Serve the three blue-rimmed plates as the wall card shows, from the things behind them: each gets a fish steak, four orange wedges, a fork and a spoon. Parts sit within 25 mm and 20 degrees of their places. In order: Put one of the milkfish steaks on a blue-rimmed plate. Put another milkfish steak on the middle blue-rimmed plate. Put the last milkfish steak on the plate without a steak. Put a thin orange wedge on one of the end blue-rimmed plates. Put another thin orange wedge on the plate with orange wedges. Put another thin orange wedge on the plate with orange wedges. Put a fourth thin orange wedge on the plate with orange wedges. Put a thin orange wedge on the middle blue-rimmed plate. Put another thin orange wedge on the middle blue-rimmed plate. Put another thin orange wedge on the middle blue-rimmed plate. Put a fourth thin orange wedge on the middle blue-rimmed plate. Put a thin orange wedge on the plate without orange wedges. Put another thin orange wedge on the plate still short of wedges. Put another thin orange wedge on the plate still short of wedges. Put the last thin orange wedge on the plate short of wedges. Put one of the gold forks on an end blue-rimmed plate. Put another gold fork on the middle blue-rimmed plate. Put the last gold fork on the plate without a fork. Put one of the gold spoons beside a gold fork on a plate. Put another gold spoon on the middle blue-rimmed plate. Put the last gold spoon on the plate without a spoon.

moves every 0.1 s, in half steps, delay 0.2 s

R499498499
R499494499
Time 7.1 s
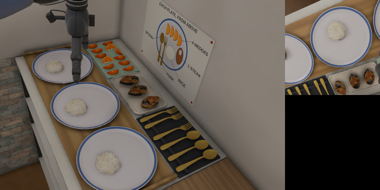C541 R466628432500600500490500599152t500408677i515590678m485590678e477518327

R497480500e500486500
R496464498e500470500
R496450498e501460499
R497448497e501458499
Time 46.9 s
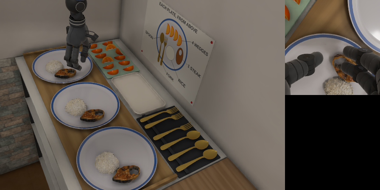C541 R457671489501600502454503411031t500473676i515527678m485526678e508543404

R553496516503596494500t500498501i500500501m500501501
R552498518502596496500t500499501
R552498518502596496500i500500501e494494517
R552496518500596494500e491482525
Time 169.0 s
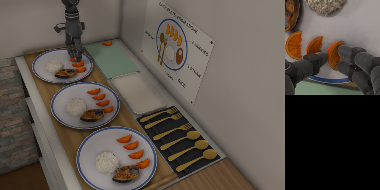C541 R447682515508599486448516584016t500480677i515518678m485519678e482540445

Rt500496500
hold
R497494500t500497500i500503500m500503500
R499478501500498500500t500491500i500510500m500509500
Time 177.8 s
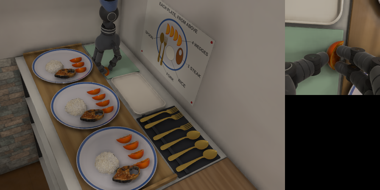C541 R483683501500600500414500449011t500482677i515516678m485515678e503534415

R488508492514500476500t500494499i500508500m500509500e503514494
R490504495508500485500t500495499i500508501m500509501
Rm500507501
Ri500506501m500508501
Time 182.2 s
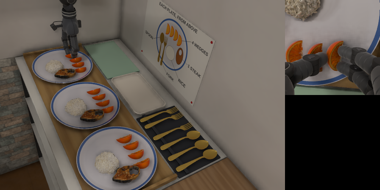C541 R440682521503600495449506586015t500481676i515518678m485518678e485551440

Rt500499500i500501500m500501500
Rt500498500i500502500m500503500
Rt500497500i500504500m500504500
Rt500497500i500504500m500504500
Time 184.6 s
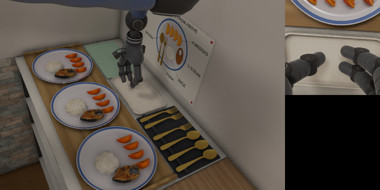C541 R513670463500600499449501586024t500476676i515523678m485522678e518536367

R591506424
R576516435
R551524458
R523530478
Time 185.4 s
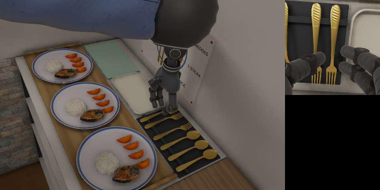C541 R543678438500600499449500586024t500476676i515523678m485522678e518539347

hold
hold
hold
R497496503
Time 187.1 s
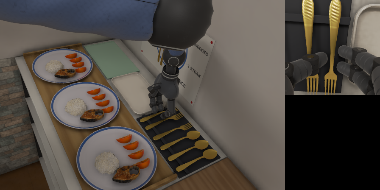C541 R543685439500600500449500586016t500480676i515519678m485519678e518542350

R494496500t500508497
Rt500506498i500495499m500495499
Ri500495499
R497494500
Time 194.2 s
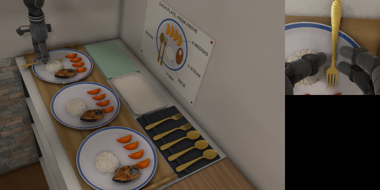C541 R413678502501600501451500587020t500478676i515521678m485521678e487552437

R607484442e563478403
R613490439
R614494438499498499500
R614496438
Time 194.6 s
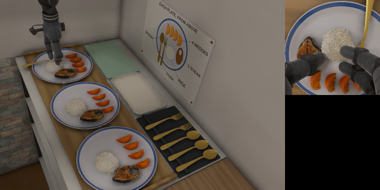C541 R432671491501600501450500587024t500476676i515522678m485522678e500544420

R614498438e544486391
R616498437e538484391
R616496437500498500500e531486395
R614496438
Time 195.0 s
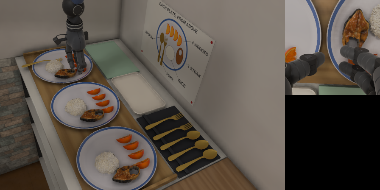C541 R458671478502600501450500586024t500476676i515522678m485522678e511541396

R614496438
R616498437e515492407
R616498437499498501500
R614496438
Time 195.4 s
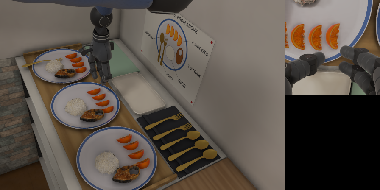C541 R484671464501600501449500586024t500476676i515522678m485522678e517539373

R616498437e504498425
R614498438e503496435
R614496438e499494441
R611498438499498499500
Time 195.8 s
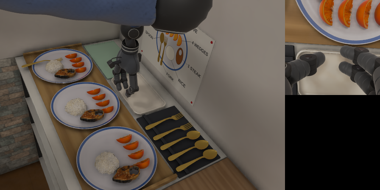C541 R509671450499600500448499585024t500476676i515522678m485522678e518537354

R607498442
R595510447
R581516455501498499500e501506486
R554526470e501506501
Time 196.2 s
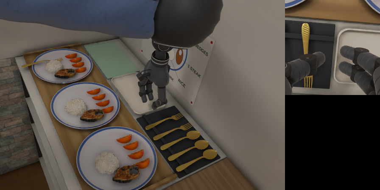C541 R534672437499600500447499585024t500476676i515522678m485522678e518536342

R526528484500500497500e501512510
R506518495e501516510
R499502499
hold
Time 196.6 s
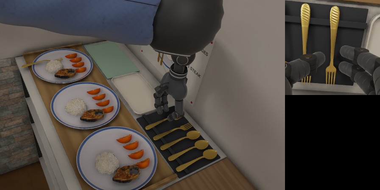C541 R548678430499600500446499584024t500476676i515522678m485522678e518538340

hold
hold
hold
R496496501
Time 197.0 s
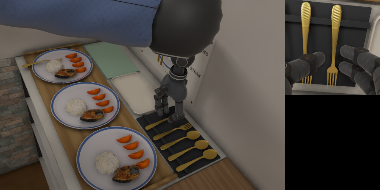C541 R548678429500600500447500584024t500476676i515522678m485522678e518538339

hold
R496496501
hold
hold
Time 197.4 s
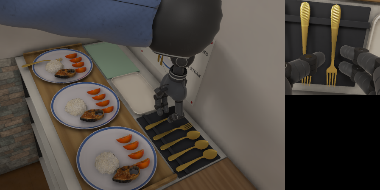C541 R548678430500600500447500584024t500476676i515522678m485522678e518538340

hold
R499510501t500504500i500496500m500496500
R500526503
R500532503500498500500t500501500i500499500m500499500
R499528501t500503499i500497499m500497499
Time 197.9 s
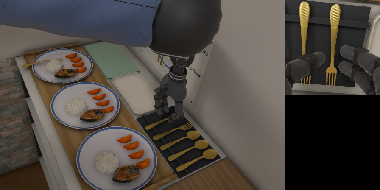C541 R548679430500600500447500585023t500477676i515522678m485522678e518539340

R496516498t500501500i500499500m500499500
R496502498t500504499i500497499m500496499
Rt500508497i500494498m500494498
Rt500511496i500492497m500491497
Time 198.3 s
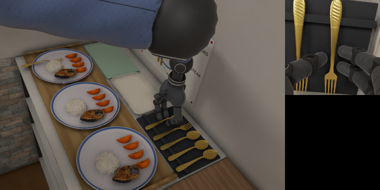C541 R548685430500600500446500584016t500480676i515518677m485518677e518541343

Ri500493498
R497496500i500495499m500495499
R497492500t500505498i500495499
hold
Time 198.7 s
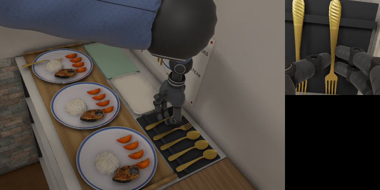C541 R548686430500600500446500584004t500487673i515513676m485513676e518542343

Rt500506498i500494498
Rm500495498
R496494498
R496486498
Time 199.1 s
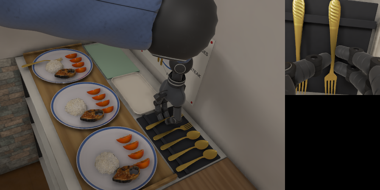C541 R548685430500600500446499584003t500487673i515513676m485512676e518541343

R499476499
R499464499
R497458500
R497470500
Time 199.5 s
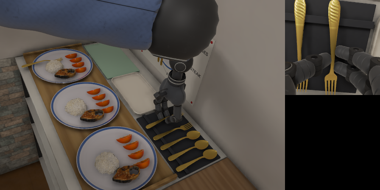C541 R548683430500600501446499584003t500487674i515513676m485512676e518541341

hold
hold
hold
R487482501
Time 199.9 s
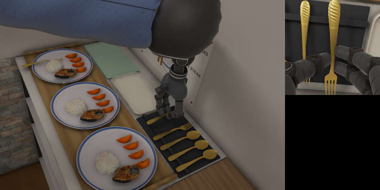C541 R548678430500600501446499584003t500487674i515513676m485512676e518539340

R470466503e501484499
R437464506500502500500e500484494
R405472509
R385484511500502500500
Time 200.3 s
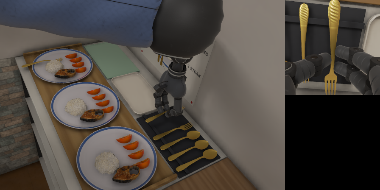C541 R545675431500600501446499584003t500487674i515513676m485512676e518537339

R376494514500502500500
R373496516500502500500
R371498516500502500500
R369498515e503500533
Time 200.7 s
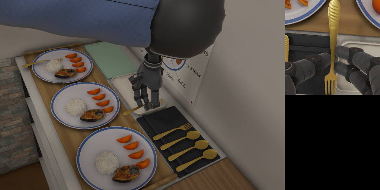C541 R522671433501600501447500585003t500487674i515513676m485512676e518537337

R369496515501502501500e503498538
R369494515500504500500e502506547
R369496515e502508558
R372498515499502501500
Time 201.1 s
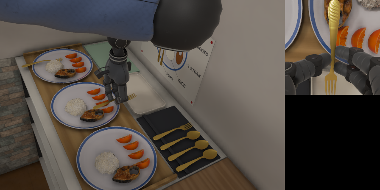C541 R495671437502600501449500586003t500487674i515513676m485512676e518537343

R375500515
R383506512500502500500e496520572
R396514512e494522571
R415528508501502501500e489528562
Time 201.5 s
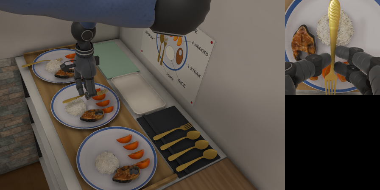C541 R467671440502600501450500587003t500487674i515513676m485512676e518540359

R437540506500502503500
R466542502
R486536499
R496518498
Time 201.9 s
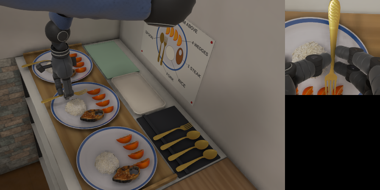C541 R449677442502600501452500588003t500487674i515513676m485512676e516545374

hold
hold
hold
Rt500505499i500496499m500496499
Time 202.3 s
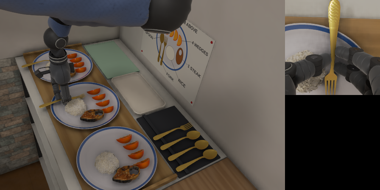C541 R447683442501600501452500588003t500487674i515513676m485512676e515549376

R499496501t500502500i500499500m500499500
Rt500499500i500501500m500501500
hold
hold
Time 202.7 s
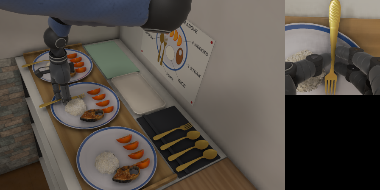C541 R447682443501600501452500588004t500487675i515513677m485513677e515549376

hold
hold
R500476497t500496500i500504500m500504500
R510456496t500495500i500505500
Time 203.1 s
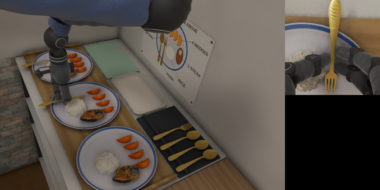C541 R447682443501600501452500588006t500485674i515514677m485514676e515549376

R540448490m500504500e510462449
R576452482t500496501i500504501m500504501e513458420
R604466477t500496502i500503501m500504501e511470400
R619482472500498500500i500503501m500504501e507482393
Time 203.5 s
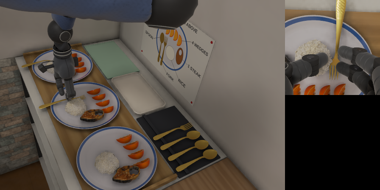C541 R454674441501600501452500588015t500481674i515519677m485518676e517544370

R626492471t500497501m500503501e501486404
R629496471
R629498471
R627498470500498500500
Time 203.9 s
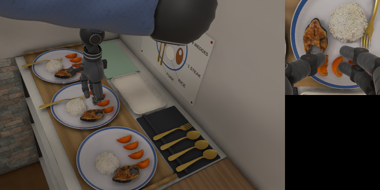C541 R481671435501600501451499587022t500477676i515521678m485522678e518538349

R627498470e495492447
R627498470499500499500
R629496471499500499500
R627496470
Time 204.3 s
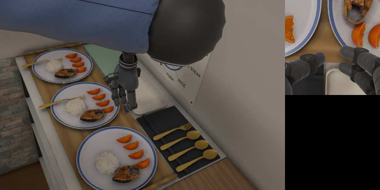C541 R509671429500600501450499587023t500476676i515522678m485522678e517537333

R624496469e500496492
R619498472497500497500
R607506477
R591516481
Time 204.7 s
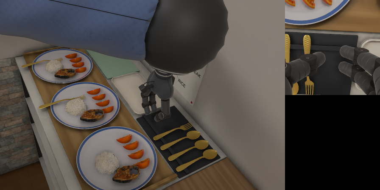C541 R538671422499600500450499586023t500476676i515522678m485522678e517536328

R559524487500498497500
R527528491
R507518496
hold
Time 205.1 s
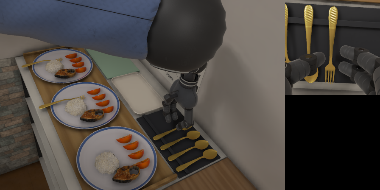C541 R555676418499600500449500586023t500476676i515522678m485522678e517538331

hold
hold
R494514503t500503500i500497500m500496500
R494530503t500504500e502510523
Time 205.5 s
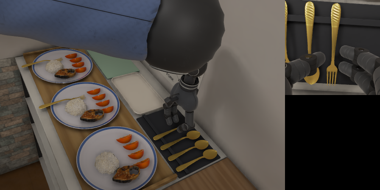C541 R556678418500600500449500586023t500476676i515522678m485522678e517539331

R496534501t500501500i500500501m500500501
R497526503t500503499i500498499m500498499
R496516498t500501500i500498500m500499500
Rt500504499i500497499m500496499
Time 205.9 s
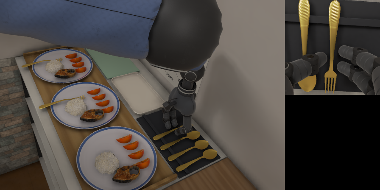C541 R555684419500600499449500586019t500479676i515520678m485520678e517540334

Rt500507498i500495499m500494499
Rt500511496i500492497m500491497
Rm500492498
R499496499t500506498i500494499
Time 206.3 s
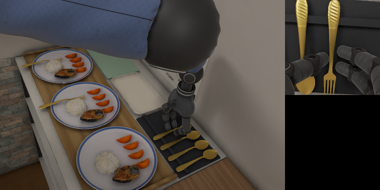C541 R555685419500600500449500586009t500484675i515516677m485515677e518541335

Rm500495499
Rt500506498
Ri500494499m500495499
Rt500507498i500494498
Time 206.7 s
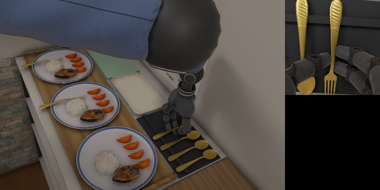C541 R555685419500600500449500586003t500487674i515513676m485512676e517541335

R496494498m500494498
R496488498i500494498
R497478500t500508497i500493498m500493498
R497462500
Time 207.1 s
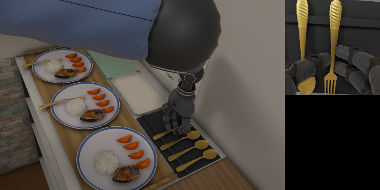C541 R555685418500600500449500586003t500487674i515513677m485512677e517541334

R497454500
R496468501
R497488500
hold
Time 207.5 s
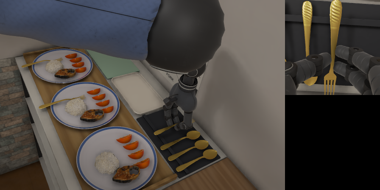C541 R555678419500600500449500586003t500487675i515513677m485512677e517539332

hold
R486480494
R468464486
R436464469
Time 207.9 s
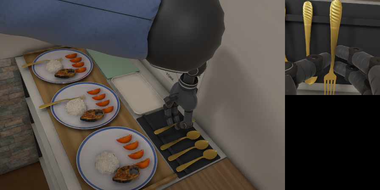C541 R555678418500600499449500586003t500487675i515513677m485512677e517539332

R407472455e487492433
R387482446e483494426
R379492443500500500500e480504426
R375498441e481504433
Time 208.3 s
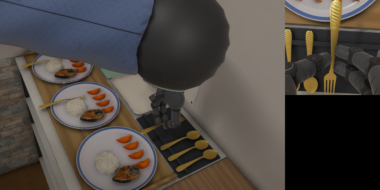C541 R540671411501600500449500586003t500487675i515513677m485512677e515536320

R375500441
R376498443
R376500440
R383504442
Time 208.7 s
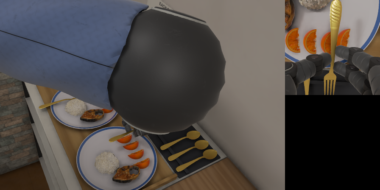C541 R513671399502600500449501586003t500487675i515513677m485512677e511537304

R394512448500500500500
R414528460
R435540471
R462542483
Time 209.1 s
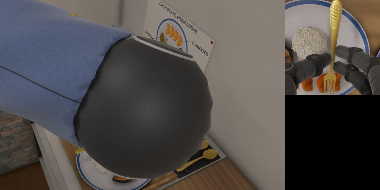C541 R489673387503600500449501586003t500487675i515513677m485512677e506539293

R485538492
R494522497
hold
hold
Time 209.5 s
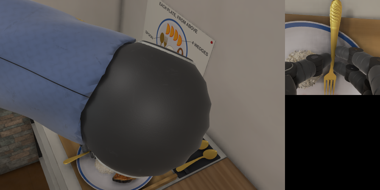C541 R483682384502600500449501586003t500487675i515513677m485512677e507541295

hold
Rt500506498i500494498m500494498
R499496501t500502499i500498499m500498499
Rt500499500i500501500m500501500
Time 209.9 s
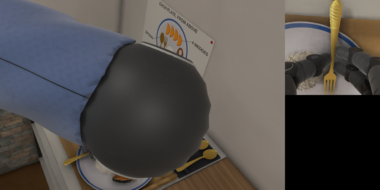C541 R483683383502600500449501586003t500487675i515513677m485512677e507541295

R497496500t500498500i500502500m500502500
Rt500498500i500503500m500503500
Ri500502500
hold
